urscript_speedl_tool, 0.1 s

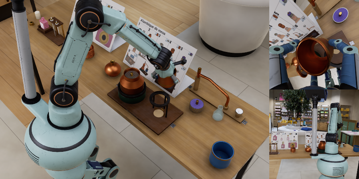R 157 1068 1095, 21 86 47, -30 52 -80, 89, tips 0 -51 146, 45 27 146, -47 27 147. Base. Camera 1307, 0 73 68, 100 0 0

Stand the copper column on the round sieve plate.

speedl(in_tool([-0.231, -0.108, -0.003, 0.04, -0.32, -0.50]), a=5)
rq_move(121)
set_thumb([0.000, 0.000, 0.000])
set_index([0.000, 0.000, 0.000])
set_middle([0.000, 0.000, 0.000])
set_base([0.000, 0.000, 0.00])
